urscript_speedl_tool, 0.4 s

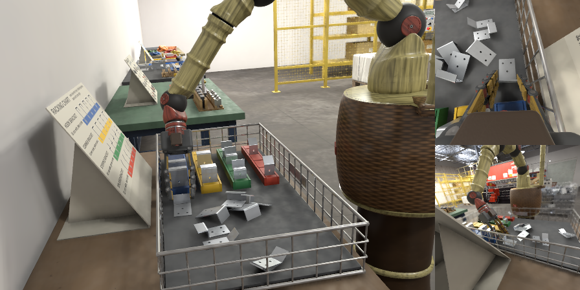R -132 447 950, 6 82 -57, -99 0 -11, 47. Base. Camera 500, -2 31 95, 100 6 0

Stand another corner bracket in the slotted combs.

speedl(in_tool([0.042, -0.005, -0.118, 0.01, 0.03, 0.34]), a=5)
rq_move(182)
set_base([0.000, 0.000, 0.000])
